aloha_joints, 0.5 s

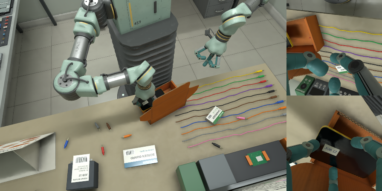R joints 82 37 -92 122 114 -106 23, 402 -141 121, -1 0 -100, -10 100 0, 65, tips 0 -37 146, 37 19 147, -38 19 147. L joints 98 59 -98 130 120 -81 28, 382 187 205, 2 -31 -95, -41 87 -29, 9, tips 0 0 147, 17 -10 108, -17 -9 109. Torso joints 398. Base. Camera 814 -277 944, -47 14 -87, 40 91 -7
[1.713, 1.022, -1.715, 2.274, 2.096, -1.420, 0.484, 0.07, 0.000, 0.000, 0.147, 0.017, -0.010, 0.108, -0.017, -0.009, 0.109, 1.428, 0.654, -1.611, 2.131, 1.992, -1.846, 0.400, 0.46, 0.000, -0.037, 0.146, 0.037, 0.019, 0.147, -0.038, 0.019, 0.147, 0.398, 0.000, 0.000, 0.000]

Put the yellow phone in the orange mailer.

[1.713, 1.022, -1.715, 2.276, 2.096, -1.419, 0.485, 0.07, 0.000, 0.000, 0.147, 0.016, -0.010, 0.108, -0.017, -0.009, 0.109, 1.449, 0.478, -1.631, 2.044, 1.993, -1.828, 0.481, 0.35, 0.000, -0.036, 0.146, 0.028, 0.016, 0.145, -0.028, 0.016, 0.145, 0.398, 0.000, 0.000, 0.000]
